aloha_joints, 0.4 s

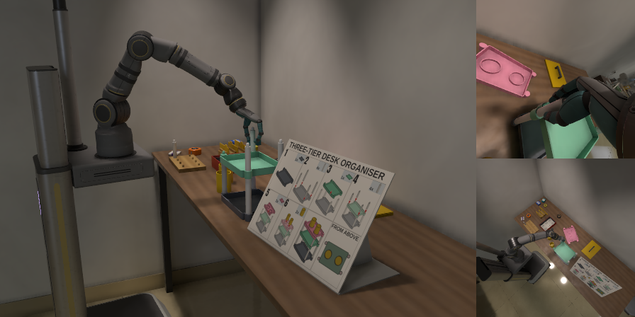R joints 47 24 26 102 127 -34 -112, 497 -250 210, -1 1 -100, 58 -81 -1, 18, tips 12 23 105, 18 54 106, 3 53 106. Torso joints 572. Base. Camera -263 -1694 580, 42 87 -26, 90 -44 -2
[0.818, 0.411, 0.447, 1.782, 2.219, -0.590, -1.957, 0.22, 0.012, 0.023, 0.105, 0.018, 0.054, 0.106, 0.003, 0.053, 0.106, 0.572, 0.000, 0.000, 0.000]

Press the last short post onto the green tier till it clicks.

[0.875, 0.277, 0.561, 1.734, 2.395, -0.704, -2.128, 0.41, 0.013, 0.017, 0.104, 0.018, 0.062, 0.106, 0.003, 0.062, 0.106, 0.572, 0.000, 0.000, 0.000]
